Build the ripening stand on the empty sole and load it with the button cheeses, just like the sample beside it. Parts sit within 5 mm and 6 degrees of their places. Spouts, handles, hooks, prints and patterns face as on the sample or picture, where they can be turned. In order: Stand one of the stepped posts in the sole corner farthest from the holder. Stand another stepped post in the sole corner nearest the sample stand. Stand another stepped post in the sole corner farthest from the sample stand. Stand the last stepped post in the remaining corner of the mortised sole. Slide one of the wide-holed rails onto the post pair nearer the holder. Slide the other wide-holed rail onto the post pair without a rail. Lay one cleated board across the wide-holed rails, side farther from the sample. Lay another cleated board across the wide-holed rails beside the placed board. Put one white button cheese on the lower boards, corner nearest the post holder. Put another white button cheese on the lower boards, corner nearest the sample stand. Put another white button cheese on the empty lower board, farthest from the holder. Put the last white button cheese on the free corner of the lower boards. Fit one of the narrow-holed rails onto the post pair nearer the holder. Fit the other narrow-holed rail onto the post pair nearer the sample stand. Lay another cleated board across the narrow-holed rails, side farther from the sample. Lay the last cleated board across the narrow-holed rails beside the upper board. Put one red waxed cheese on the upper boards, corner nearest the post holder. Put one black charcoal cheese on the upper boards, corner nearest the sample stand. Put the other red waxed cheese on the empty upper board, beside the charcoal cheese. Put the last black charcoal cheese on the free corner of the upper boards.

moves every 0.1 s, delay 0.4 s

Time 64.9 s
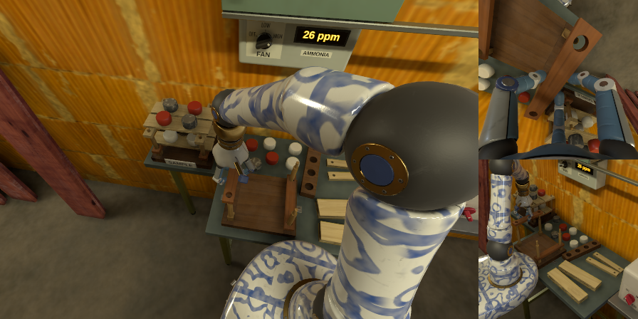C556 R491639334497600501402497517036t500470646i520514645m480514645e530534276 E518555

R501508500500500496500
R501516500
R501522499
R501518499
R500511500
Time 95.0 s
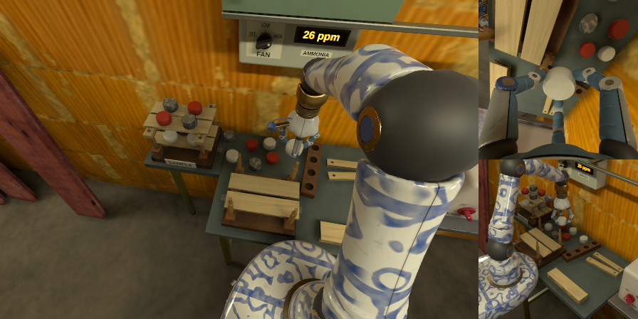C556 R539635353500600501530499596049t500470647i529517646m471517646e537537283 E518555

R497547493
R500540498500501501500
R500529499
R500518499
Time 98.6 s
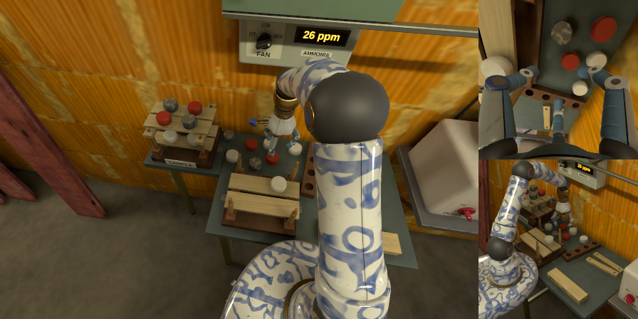C556 R530654374500600499548501588070t500457647i537522646m463522646e530549302 E518555

R500522530
R500514520502501500500
R500507511
R500503506
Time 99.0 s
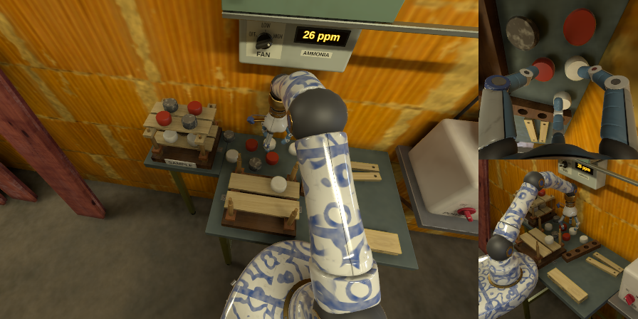C556 R530669391500600499550501586070t500457647i537522646m463522646e529568317 E518555

hold
hold
hold
hold
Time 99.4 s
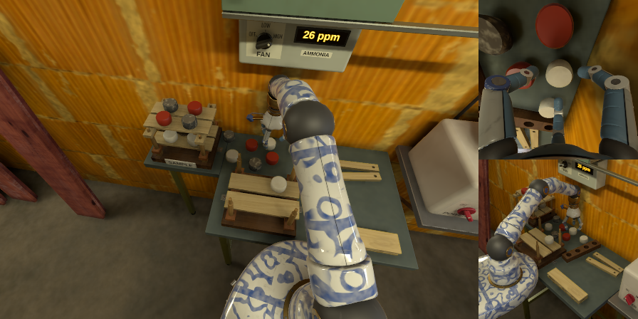C556 R530675398500600500551500586070t500457647i537522646m463522646e530579324 E518555

hold
R500509499t500505500i496497500m504497500
R499517499
R499519500t500506500m504497500
R500515500t500506500i496498500m504498500
R500508500t500506500i496498500m504498500
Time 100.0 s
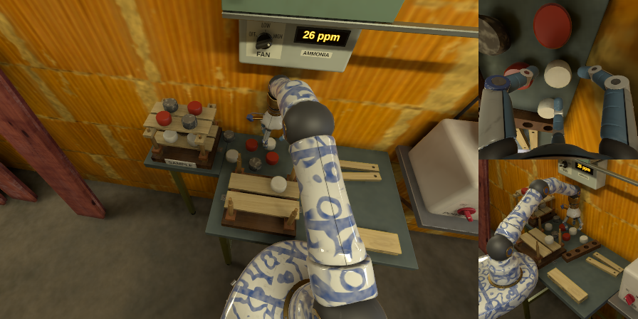C556 R530675399500600500551500586070t500457647i537522646m463522646e530580324 E518555

R500502500t500506500i496498500m504498500
Rt500506500i496498500m504498500
Rt500506500i496498500m504498500
Rt500503499i497498499m503498499
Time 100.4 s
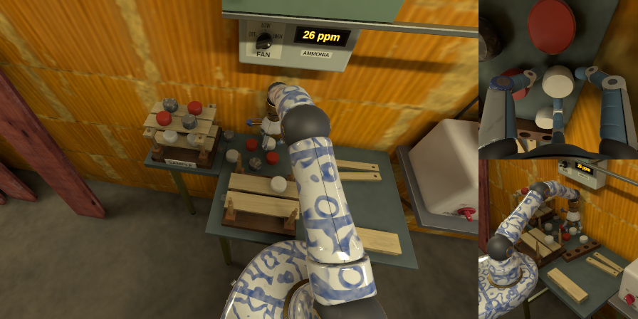C556 R530682399500600500551500586058t500464647i533519646m468518647e530584326 E518555

Rt500504498i494496498m506496498
hold
R500498500
R500491500i495497499
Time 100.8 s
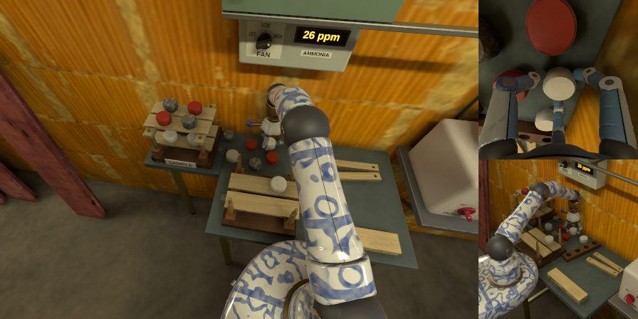C556 R530683399500600500551500586050t500469647i530518647m471517647e530584326 E518555

R500483499
R498479494500498500500
R495478486499496500500
R490472476499492500500
R486467468500489500500
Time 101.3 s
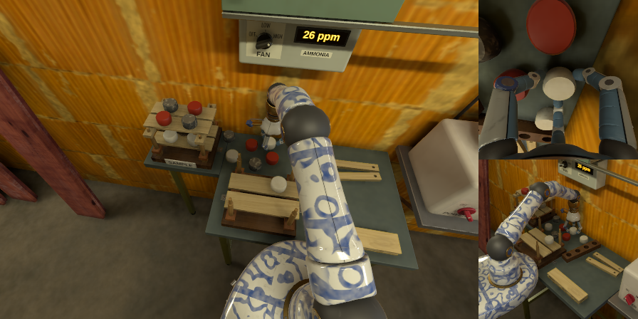C556 R530681399500600500551500586049t500469647i529517646m471517647e530583325 E518555

R485464463500488500500
R485464461499488500500
R484463461499487500500
R484463461499487500500
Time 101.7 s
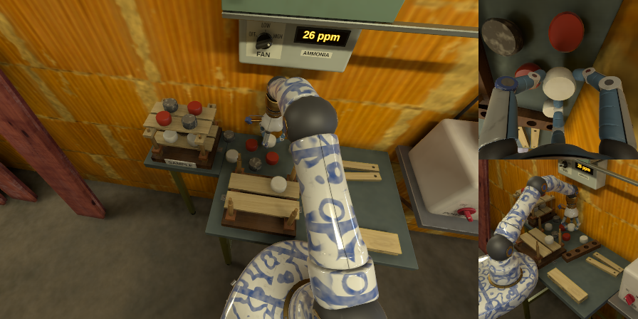C556 R528672393500600500546500589049t500469647i529517646m471517647e529573320 E518555

R484465460499487500500
R484466459499487500500
R483469457499487500500
R482473456499486500500
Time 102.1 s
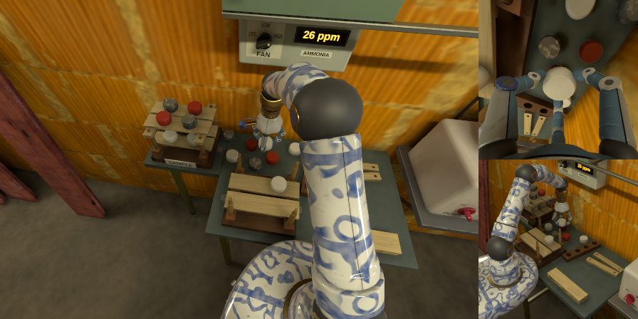C556 R522658379500600501531499595049t500469647i529517646m471517647e527554306 E518555

R483484459499487500500
R485497464499488500500
R490515475499491500500
R494530484499495500500
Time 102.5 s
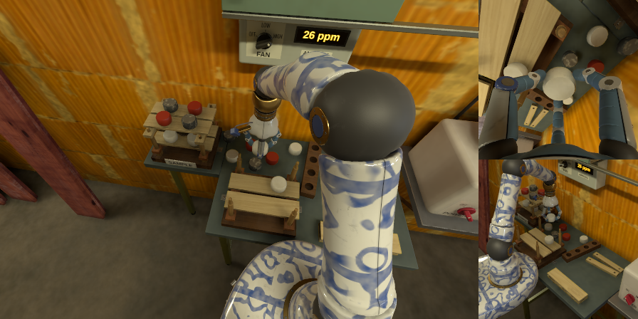C556 R515644362500600501513499599049t500469647i529517646m471517647e528541289 E518555

R497541493499498500500
R499544498
R501537499
R501526499500500500500
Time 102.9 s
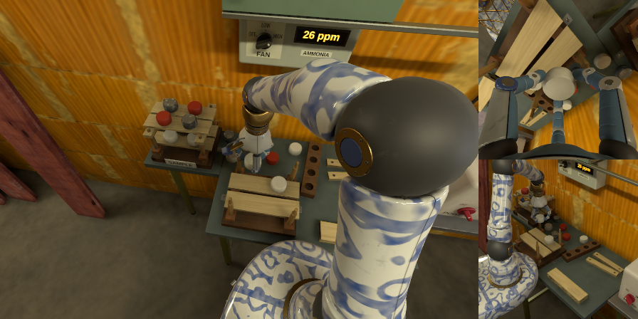C556 R508640346500600501494499600049t500469647i529517646m471517647e529536279 E518555

R500516500
R500510500
R500505500
hold
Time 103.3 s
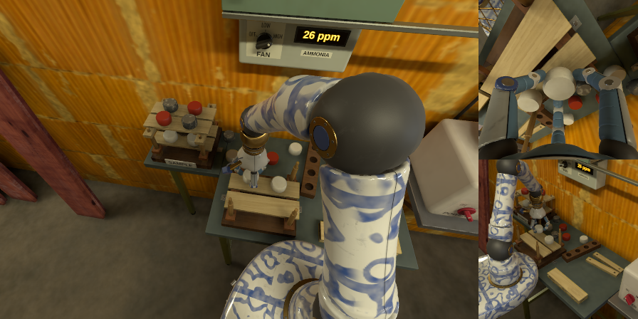C556 R507659343500600500491500600049t500469647i529517646m471517647e526540287 E518555

R500501500
hold
hold
hold
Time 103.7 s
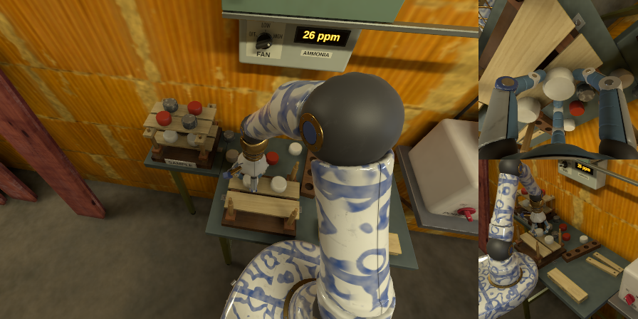C556 R507664343500600500491500600049t500469647i529517646m471517646e525542290 E518555

hold
R500501500t500502499i497498499m503499499
R500502500t500501500i499500500m501500500
Rt500499500i501501500m499500500
R500500500t500498500i502501500m498501500
Rt500497500i502501500m498501500
R500497500t500497500i503501500m498502500
R500488500t500491500i507504500m493504500
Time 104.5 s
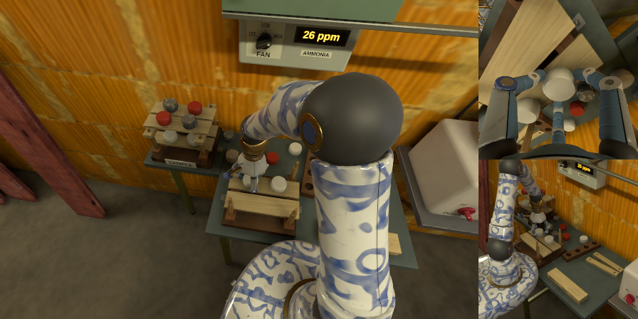C556 R507664343500600500491500600050t500469647i530518647m471517646e525542291 E518555

R500477501t500491500i506503500
R499465502500499500500i504502500
R497455506500497500500m498501500
R495450512500494500500
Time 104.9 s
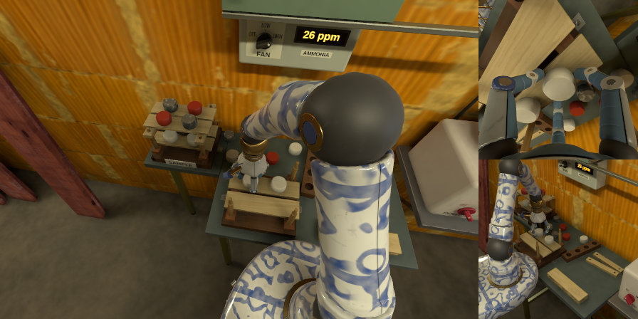C556 R507663343500600500491500600057t500465647i533519647m468519646e525542290 E518555

R492451518499490500500
R489462526499487500500
R488475532500484500500
R486490535500482500500
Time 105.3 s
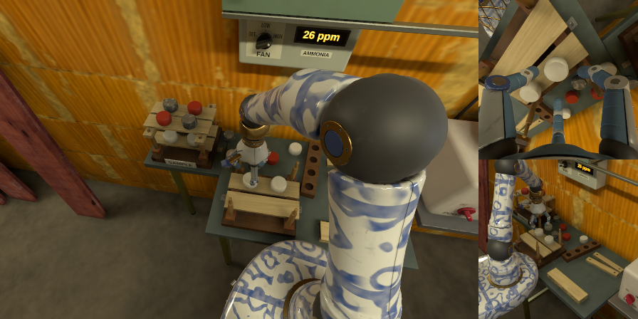C556 R506650344500600501489499599069t500457647i537521647m463521646e528538283 E518555

R485503536500481500500e487520530
R485516536500481500500
R485526535501481500500
R486536533501483500500
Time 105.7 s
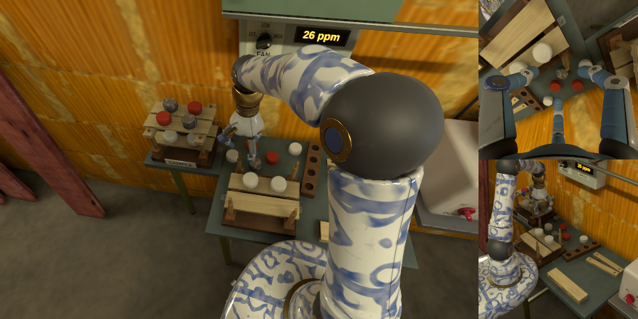C556 R501632356500600500468500595070t500457647i537521647m463521646e528538285 E518555

R488543530501485501500
R489548525501487501500
R492550520501489501500
R495551514501492500500
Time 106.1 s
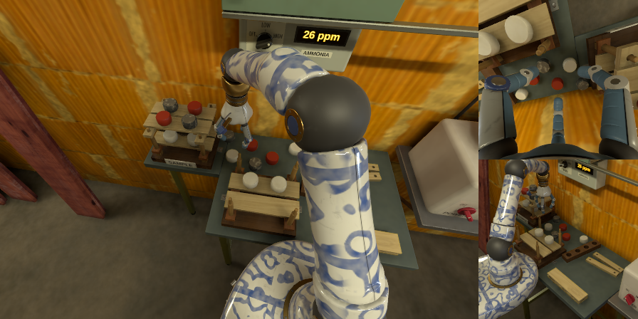C556 R495640371500600499443501582070t500457647i537521647m463521646e523549299 E518555

R497548509501495500500
R498537504
R499524501
R500512500
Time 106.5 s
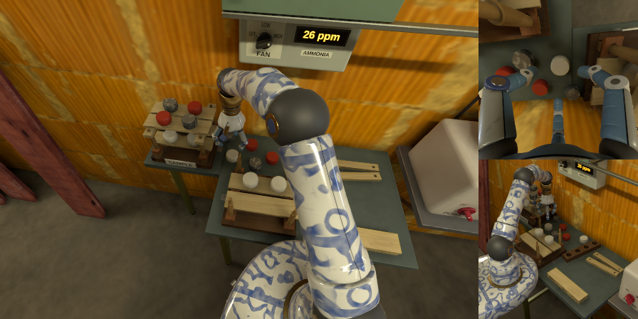C556 R491660382500600499429501571070t500457647i537521647m463521646e520563312 E518555

R500505500
hold
R500500500
hold
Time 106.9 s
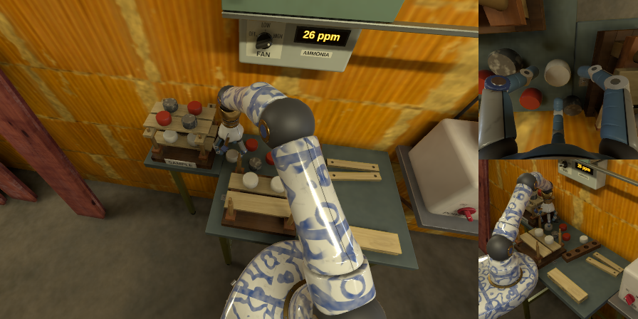C556 R490674383500600500427500568070t500457647i537521647m463521646e518572318 E518555

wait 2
R501509499500499500500t500505500i496498500m504498500
R502517499
R501518499t500505500i496498500m504498500
R500515500t500505500i496498500m504497500
R500509500t500505500i496497500m504497500
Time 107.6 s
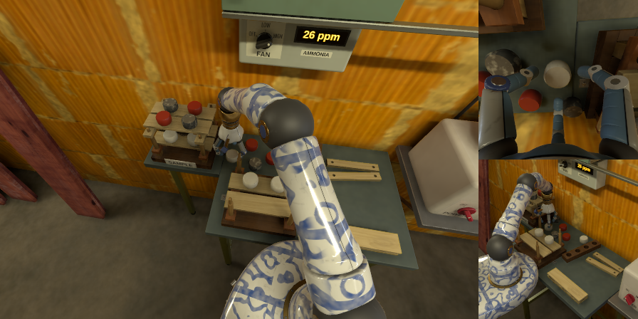C556 R490675384500600500427500568070t500457647i537521647m463521646e518573318 E518555

Rt500505500i496497500m504497500
Rt500505500i496497500m504498500
Rt500505500i496498500m504498500
Rt500501499i498499499m502499499
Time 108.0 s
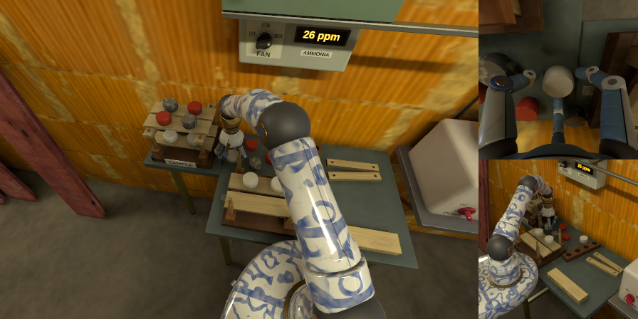C556 R491682383500600500427500568059t500463647i533519647m467519646e517577320 E518555

Rt500504498i494497498m506496498
hold
R500498500m505497499
R500490500
R500481500
